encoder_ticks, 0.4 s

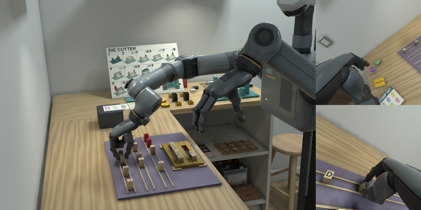R joints 78 40 -70 70 -128 74 -109, 692 -77 863, 0 0 -100, 94 -35 0, 3, tips 16 32 123, 25 60 125, 6 44 70, -13 40 62. L joints 26 80 10 125 78 -95 40, 504 337 1111, 0 0 -100, -100 0 0, 96, tips 17 13 122, 29 -106 123, 6 -107 125, -18 -107 121. Torso joints 567. Camera 875 1169 1449, -24 -92 -31, -96 26 -4
2934,2500,1254,2849,586,2892,812,3,16,32,123,25,60,125,6,44,70,-13,40,62,2340,2961,2164,3473,2939,962,2500,96,17,13,122,29,-106,123,6,-107,125,-18,-107,121,567

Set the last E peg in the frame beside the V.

2964,2555,1275,2952,613,2958,838,0,17,37,122,24,54,123,6,44,67,-13,41,59,2349,2964,2161,3470,2944,959,2500,96,17,13,122,29,-106,123,6,-107,125,-18,-107,121,563
